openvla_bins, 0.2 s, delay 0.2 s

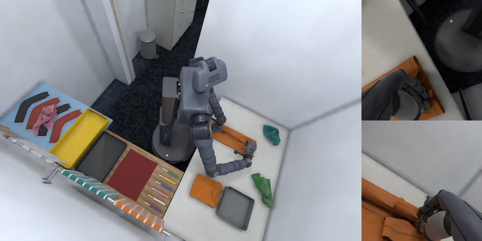R 561 199 1374, 14 -11 98, 54 -82 -17, 1, tips 15 40 123, 22 56 126, 4 57 125, -13 59 122, -29 62 110. L 298 41 1401, 20 -23 95, 24 -93 -27, 4, tips 15 -38 123, 21 -56 125, 3 -57 125, -13 -59 122, -29 -63 110. Base. Camera 2085, 12 -37 -92

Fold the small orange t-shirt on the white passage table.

128 129 127 128 128 128 83 128 130 128 128 126 128 128 127 128 128 129 128 129 129 128 127 129 127 128 128 128 82 128 126 128 129 130 128 128 130 128 128 126 129 129 128 127 128 128 128
